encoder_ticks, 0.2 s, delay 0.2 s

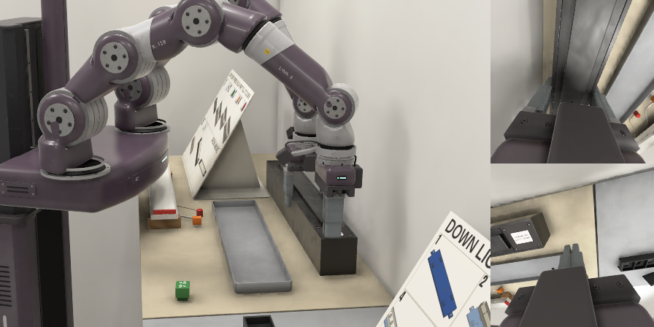R joints 3 43 10 74 0 53 -23, 554 -210 968, -1 0 -100, 34 -94 0, 4. L joints -9 31 23 93 -2 34 -58, 460 131 912, -2 3 -100, -93 -36 1, 70. Torso joints 721. Base. Camera 683 -1525 1430, -21 95 -25, 98 22 1
2077,2539,2164,2885,2048,2655,1792,4,1944,2404,2308,3106,2020,2435,1389,70,721,0,0,2048

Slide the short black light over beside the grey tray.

2077,2537,2165,2886,2049,2655,1790,7,1840,2482,2267,2998,2044,2497,1466,60,721,0,0,2048
